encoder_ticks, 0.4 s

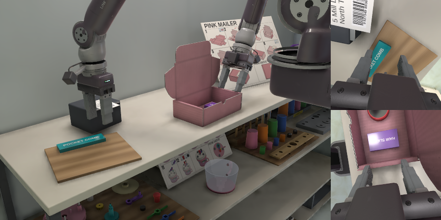R joints 1 45 21 97 58 32 -148, 441 -96 68, -1 45 -89, 100 4 0, 60. L joints 25 55 13 72 1 40 -107, 504 396 81, 0 -1 -100, -99 -16 0, 54. Torso joints 799. Base. Camera -221 797 404, 70 -62 -36, -67 -74 -3
2062,2560,2289,3153,2709,2410,368,60,2334,2674,2195,2870,2056,2502,834,54,799,0,0,2048

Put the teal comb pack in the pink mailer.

2057,2566,2294,3150,2716,2397,364,60,2380,2778,2138,2732,2050,2589,549,54,799,0,0,2048
